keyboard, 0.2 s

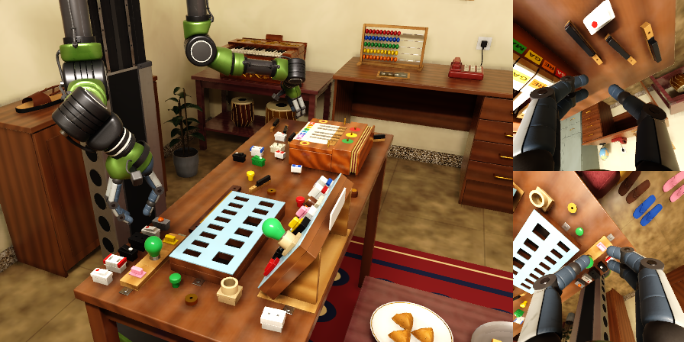R -247 491 782, 0 100 0, -87 0 -49, 24, tips 0 -21 145, 12 20 147, -12 20 147. L 158 594 1694, 23 93 30, -43 -18 89, 28, tips 0 23 145, 12 -23 147, -12 -22 147. Base. Camera 1511, 0 45 89, 100 0 0

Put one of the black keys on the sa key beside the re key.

L> a4 s5 k8 q14 j1 x11 thumb 0 -4 -1 index 0 3 -1 middle 0 3 -1
